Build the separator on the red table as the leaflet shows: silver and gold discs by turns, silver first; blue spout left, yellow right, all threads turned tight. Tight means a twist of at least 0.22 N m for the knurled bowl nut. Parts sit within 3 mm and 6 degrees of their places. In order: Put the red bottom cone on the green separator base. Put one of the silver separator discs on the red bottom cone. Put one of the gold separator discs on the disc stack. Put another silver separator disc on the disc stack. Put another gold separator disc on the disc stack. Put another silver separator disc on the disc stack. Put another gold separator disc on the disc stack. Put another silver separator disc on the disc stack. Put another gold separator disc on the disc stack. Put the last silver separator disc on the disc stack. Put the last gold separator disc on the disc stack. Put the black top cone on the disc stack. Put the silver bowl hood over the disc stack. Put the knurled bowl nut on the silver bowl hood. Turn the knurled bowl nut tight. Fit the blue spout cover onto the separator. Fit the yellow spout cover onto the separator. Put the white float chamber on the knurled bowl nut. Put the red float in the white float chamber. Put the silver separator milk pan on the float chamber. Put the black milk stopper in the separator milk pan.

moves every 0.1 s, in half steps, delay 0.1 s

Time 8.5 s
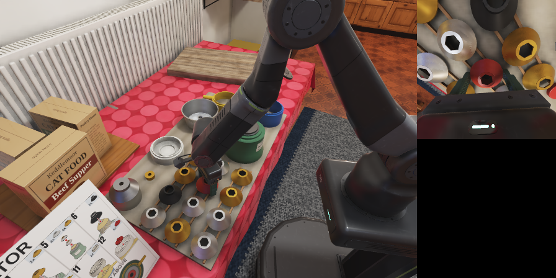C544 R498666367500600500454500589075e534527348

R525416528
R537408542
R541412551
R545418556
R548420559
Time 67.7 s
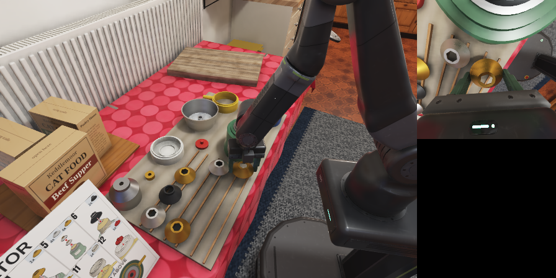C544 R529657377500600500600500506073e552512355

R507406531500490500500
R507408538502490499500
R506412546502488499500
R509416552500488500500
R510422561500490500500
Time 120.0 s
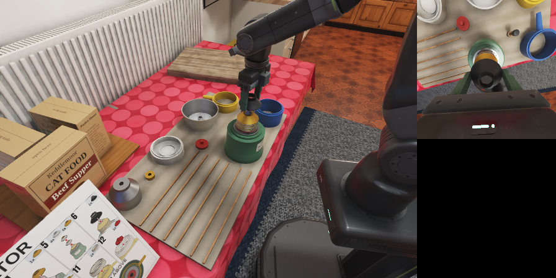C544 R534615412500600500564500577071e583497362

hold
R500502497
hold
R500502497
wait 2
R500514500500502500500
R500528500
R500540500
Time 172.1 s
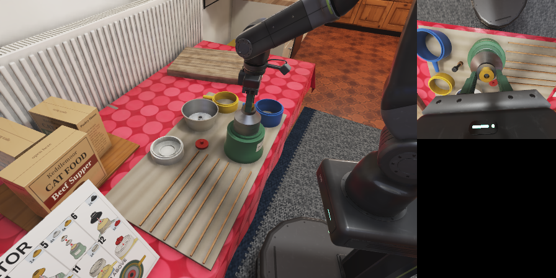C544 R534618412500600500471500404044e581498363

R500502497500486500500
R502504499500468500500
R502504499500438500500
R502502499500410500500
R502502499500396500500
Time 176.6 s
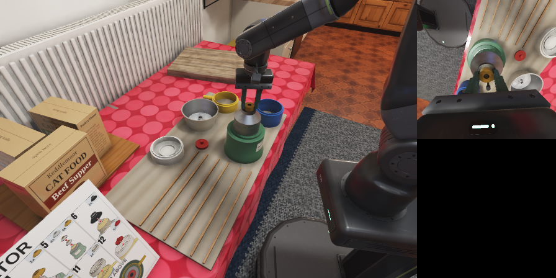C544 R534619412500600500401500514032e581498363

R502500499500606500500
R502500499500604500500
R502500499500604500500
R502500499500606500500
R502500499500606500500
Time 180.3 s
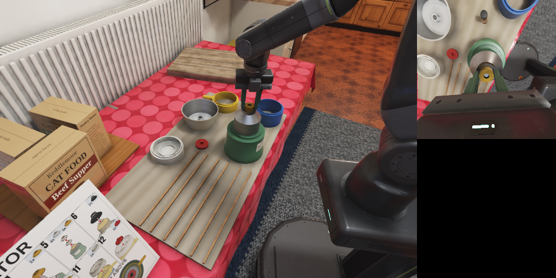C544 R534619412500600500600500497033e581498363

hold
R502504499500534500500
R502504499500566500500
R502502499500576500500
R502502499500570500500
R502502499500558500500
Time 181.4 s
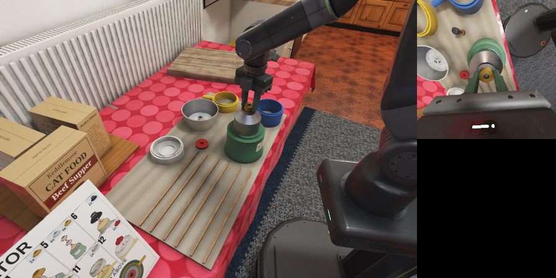C544 R534619412500600500569500428033e581498363

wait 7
R502500499500502500518
hold
hold
hold
hold
R502500499
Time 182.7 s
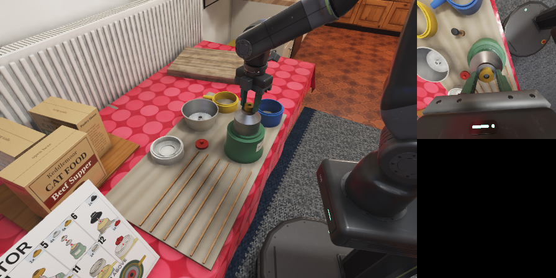C544 R534619412500600500568500427050e581498363

R502494499
R502480499
R508474504
R521476517
R538488534500498500500
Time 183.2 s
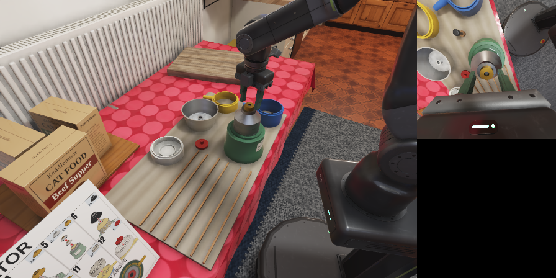C544 R535615412500600500568500427050e583497362

R554508551
R566524563502496499500
R568534566
R569542563500496500463
R567546561
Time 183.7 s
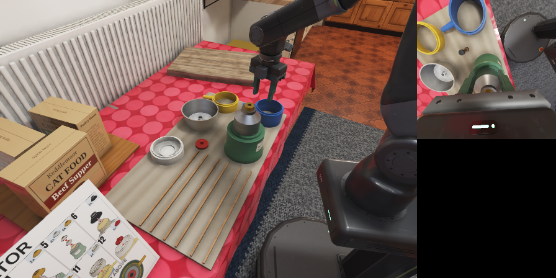C544 R549618426500600500570500428050e586498369

R566548563502496499500
R564552561
R562556558502496499500
R559560555
R552560548503498500500
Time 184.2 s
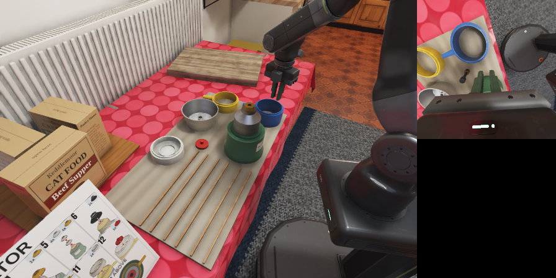C544 R566631443500600499572500431013e586504386

R541556539503498500500
R527546524500498500500
R513534510
R504520502
R502508499
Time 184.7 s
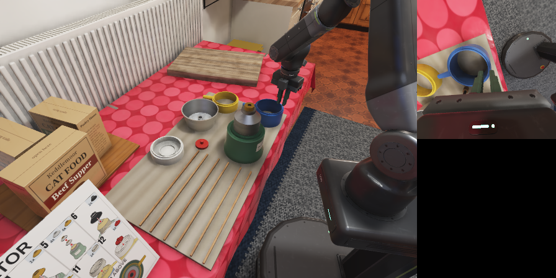C544 R576645453500600499573500432013e585512400

hold
hold
R502514493
R502526490
R504534492
R502534496
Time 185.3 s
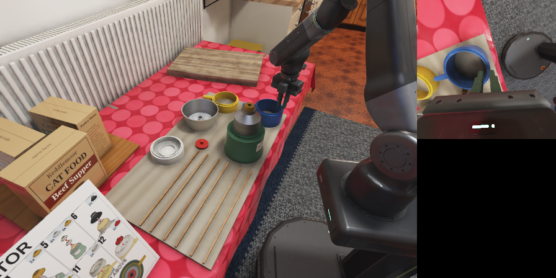C544 R576648452500600499573500432013e584513401

R500526497
R500518497
hold
hold
R502500499500500500487
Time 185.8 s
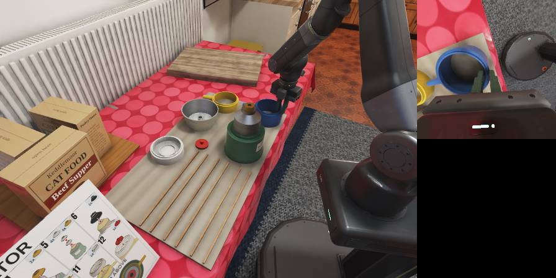C544 R576654452500600500573500432013e582517405

hold
hold
hold
hold
R499502498
hold
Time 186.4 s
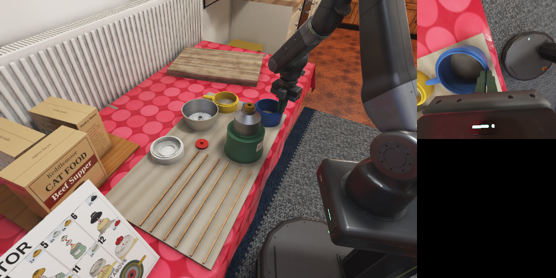C544 R577654452500600499573499432002e582517405

hold
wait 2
R502494499
R502486499
R500480497
R499480498
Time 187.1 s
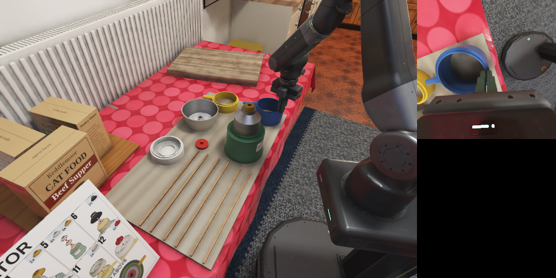C544 R577652452500600499573499432002e583516404

R499488498
R502496499
hold
hold
R499484498503494500500
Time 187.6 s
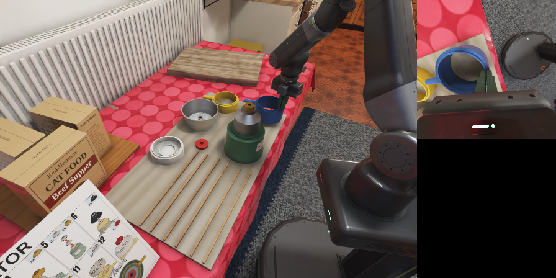C544 R577649452500600499573499432002e584514402

R499464498503486500500
R497434493500472500500
R492412491500456500500
R486400486500446500500
R481400479500442500500
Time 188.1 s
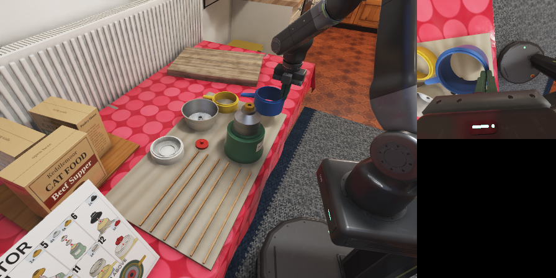C544 R575633450500600500589500454002e588507393

R473402473500438500500
R467406468500436500500
R459412461500434500500
R451418455498434501500
R444426450498434501500
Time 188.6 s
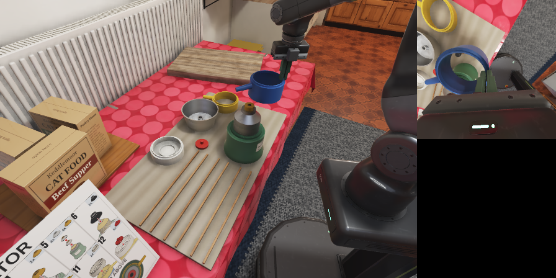C544 R566607442500600501599500512002e594497373

R439434444500436500500
R431448437500440500500
R429466434500444500500
R438496442498452501500
R452522456498462501500
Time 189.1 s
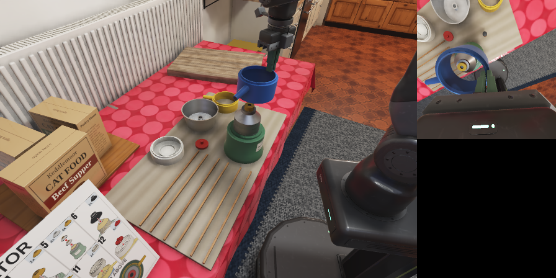C544 R549593426500600501577499564002e597493360

R473532476498476501500
R488528489500486500500
R499516496
hold
hold
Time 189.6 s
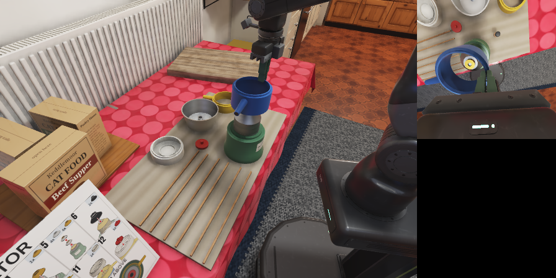C544 R543599422500600500565499576002e593494359

hold
R500516500
R500532500499500498500
R500550500
R499562498
R500568497
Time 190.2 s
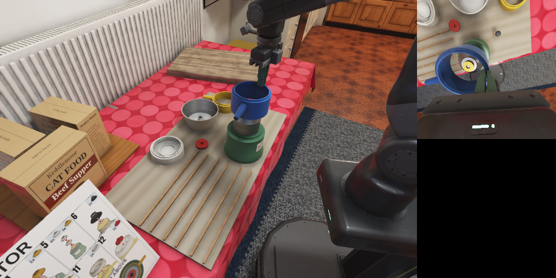C544 R543605422501600500565499576002e590495362

R500568497
R502560499
R502550499
R502538499
R502528499
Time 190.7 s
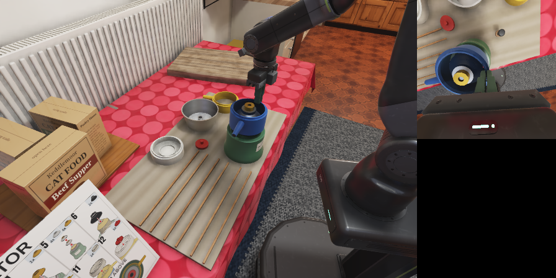C544 R543621422501600500565499576002e582499369

R502520499
R500514497
R500508497
hold
hold
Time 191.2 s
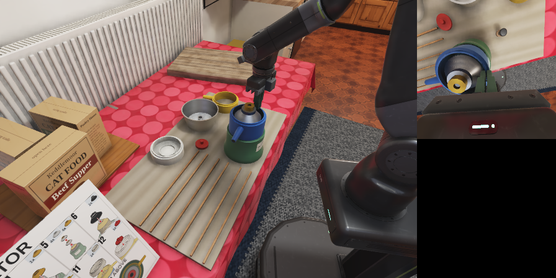C544 R543626422501600500565499576002e579501371

R502502499500500500510
hold
hold
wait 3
R500496497
R502482499500498500500
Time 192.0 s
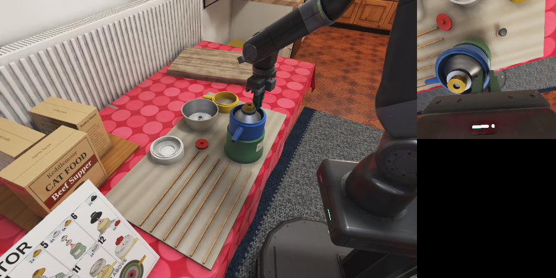C544 R543626422501600500565499576012e579501371

R499474508500492500500
R494476528500480500500
R487492551500464500500
R480510575500450500500
R478526587500442500500
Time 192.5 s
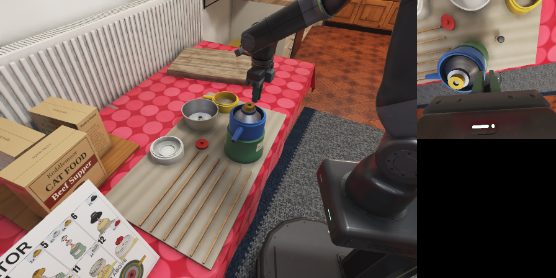C544 R542621428501600500553499585012e580501373

R479534589501436502500
R480538583501434502516
R481540579501434502500
R482542576501434502500
R482546576501434502500
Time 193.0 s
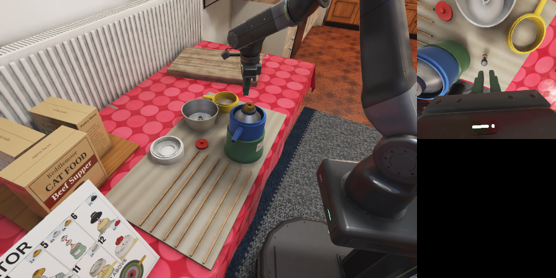C544 R536630451501600500496500600012e570513390

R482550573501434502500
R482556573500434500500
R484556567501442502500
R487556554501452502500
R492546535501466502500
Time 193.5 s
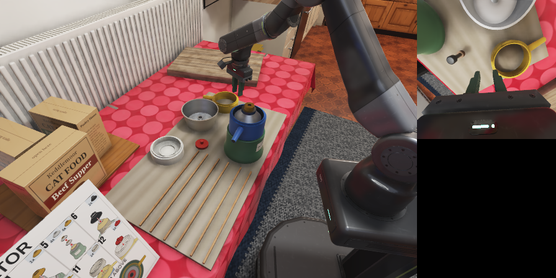C544 R530644472500600499440501580028e563529407

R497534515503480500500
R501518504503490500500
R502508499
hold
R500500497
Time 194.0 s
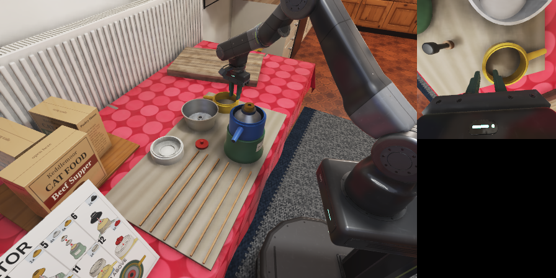C544 R529652477500600500426500568028e560536411

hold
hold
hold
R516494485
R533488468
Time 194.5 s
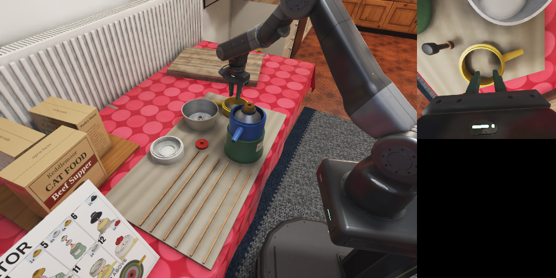C544 R529652477500600500427500568028e560536411

R551486449
R558492441
R545504454
R524516476
R510514490
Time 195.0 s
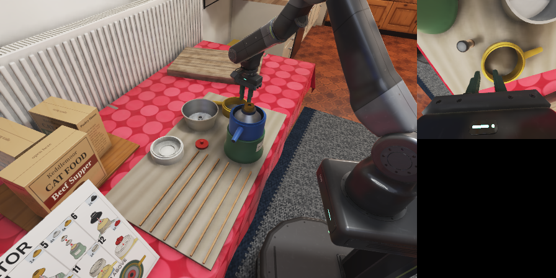C544 R541650466500600501427499568028e566526406

hold
R502500499
hold
R502504499
R502518499
R502536499
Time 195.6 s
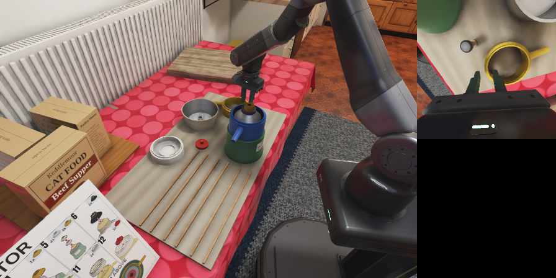C544 R542652465500600500427500568028e566526406

R502546499
R500548497
R500536497
R502522499
R502510499
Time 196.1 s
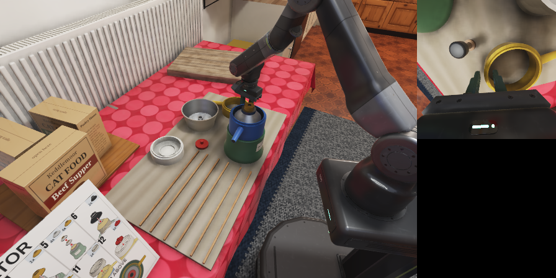C544 R542663465500600500427500568028e563533410

hold
hold
R502500499500500500472
hold
hold
hold
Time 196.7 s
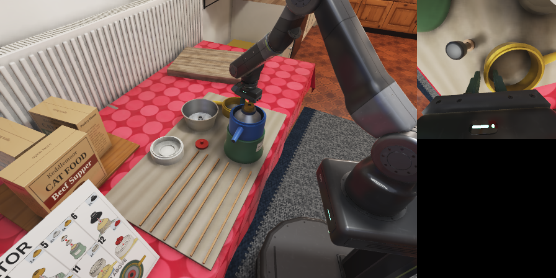C544 R542664465500600500427500568025e562534411

hold
hold
hold
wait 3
R500482497500502500500
R501462494500508500500
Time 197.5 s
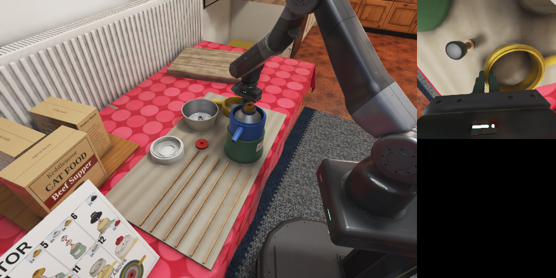C544 R542664465500600500427500568008e562534411

R498432481500522500500
R492412465500536500500
R488404450500544500500
R485410440500550500500
R482414433500552500500
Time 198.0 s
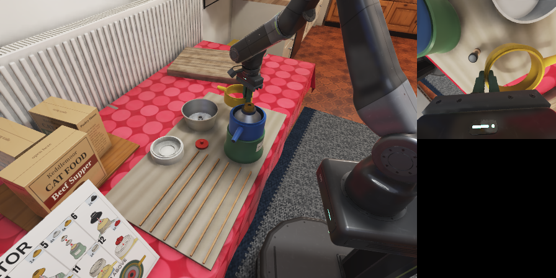C544 R540643457500600500450500586008e567521400

R481416428500554500500
R480420424498558501500
R480424421498558501500
R479428417500558500500
R477430414500558500500
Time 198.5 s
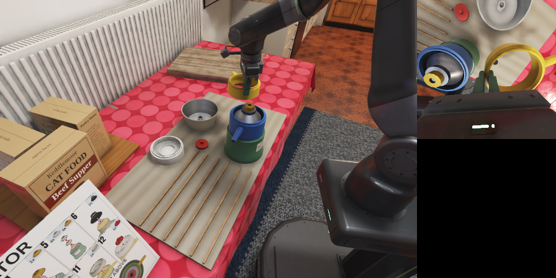C544 R534621437500600500500500600008e574506380

R477434411498558501500
R476438409498556501500
R476448406499552498500
R475460405499548498500
R476488416498540501500
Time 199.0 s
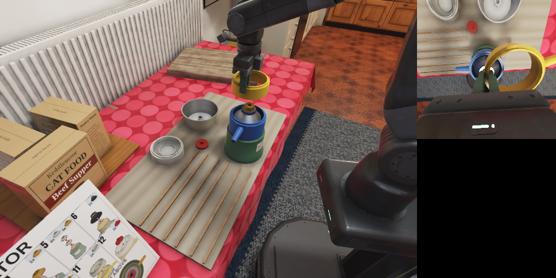C544 R528604413501600501550499586008e584497361

R483514434498532501500
R490526465498522501500
R496526485500512500500
R500518497
R502508499
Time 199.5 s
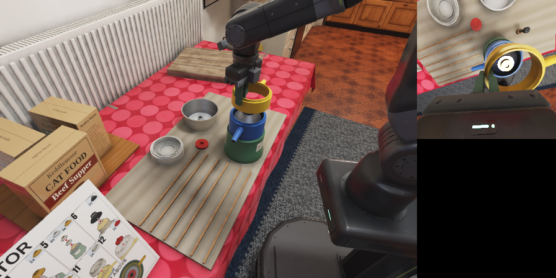C544 R524607401500600500568500573008e585496356

hold
hold
R502514499500496500500
R500528500498492501500
R500540500
R502544499
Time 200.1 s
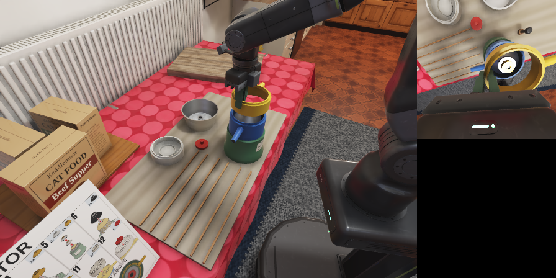C544 R524610401500600499566501575008e583496357

R502538499
R502528499
R503520500
R502514499
R502508499
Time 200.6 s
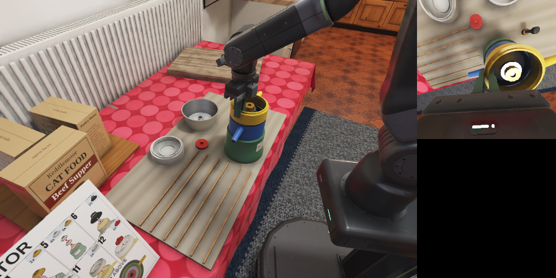C544 R524619401500600499565501576008e577499359

hold
hold
R502502499500500500520
hold
hold
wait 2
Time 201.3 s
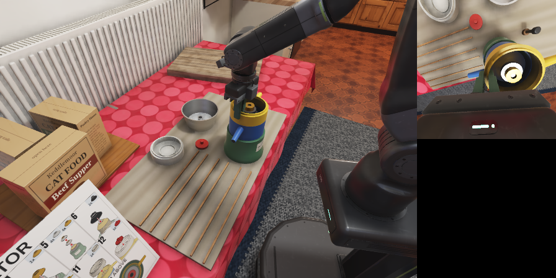C544 R524620401500600499565501576014e577499359

hold
R502498499
R502486499
R500472500
R494460502
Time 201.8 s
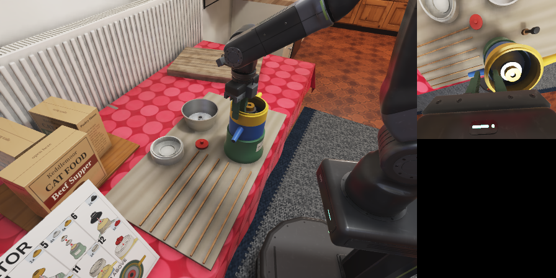C544 R524618401500600499565501576028e578498359

R483458504
R458476511
R431496520
R413516526
R408528525500502500500
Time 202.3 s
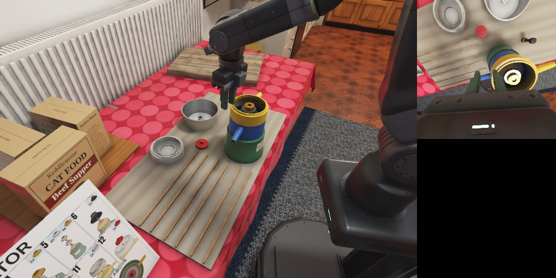C544 R513612404500600499566501576028e575499360

R409540524
R412546525
R415552525501502502500
R419558524
R425564522501502502500
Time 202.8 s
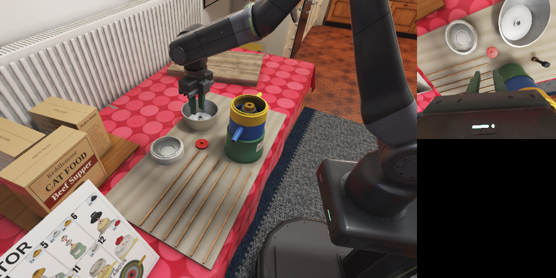C544 R488623411500600499567500574028e554513367

R431570520
R440578518
R449584513501502502500
R463580509
R478570505
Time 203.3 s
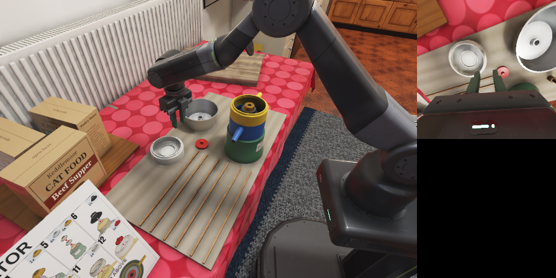C544 R471644416501600500568500573028e536532373

R491550502
R500530500
R502514499
hold
hold
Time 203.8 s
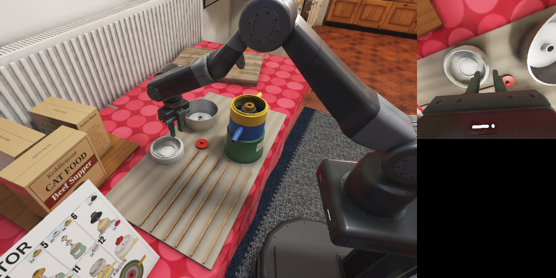C544 R469653417500600500568500573028e530540375

hold
R504518499
R506536501
R504548499
R502546499
R502536499
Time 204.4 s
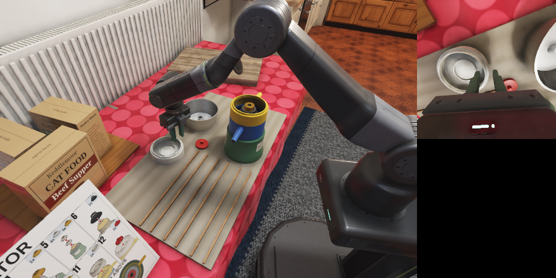C544 R469661417500600500568500573028e528543376

R502522499
hold
hold
R502500499500500500472
hold
hold
